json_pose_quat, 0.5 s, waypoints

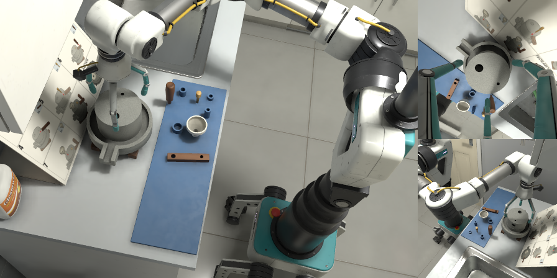R 637 0 952, 0 -1 -100, 26 -96 1, 133, tips 0 -73 200, 63 37 200, -63 36 199. Base. Camera 369 587 1932, 2 -49 -87, -97 -23 11
{"arm": {"position": [0.637, 0.000, 0.952], "rotation": [0.003, 0.991, 0.132, 0.002], "gripper": 0.133, "thumb": [0.000, -0.073, 0.200], "index": [0.063, 0.037, 0.200], "middle": [-0.063, 0.036, 0.199]}, "base": [0.000, 0.000, 0.000]}

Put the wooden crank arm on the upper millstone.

{"arm": {"position": [0.633, 0.001, 0.964], "rotation": [-0.020, 0.991, 0.132, 0.018], "gripper": 0.100, "thumb": [0.000, -0.054, 0.200], "index": [0.049, 0.028, 0.200], "middle": [-0.047, 0.027, 0.199]}}
